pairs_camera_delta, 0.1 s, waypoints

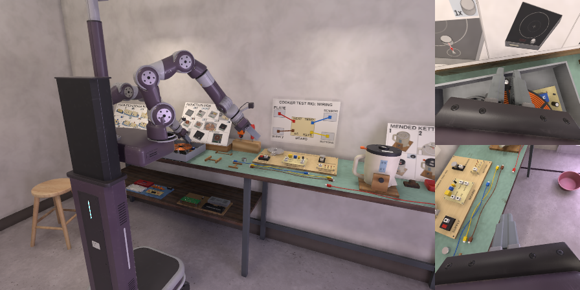R 192 -44 1240, 72 66 21, 1 29 -96, 0. L -211 -34 1842, 47 59 66, 70 21 -68, 16. Base. Camera 575, -1 -96 -29

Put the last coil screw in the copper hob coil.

R: position x=+0 y=+0 z=+0 rotation rx=-0.1 ry=-0.1 rz=+0.3 | L: position x=-3 y=-11 z=-4 rotation rx=-0.1 ry=+0.0 rz=+0.2 | base forward=+0 left=+1 turn_left=+0.0
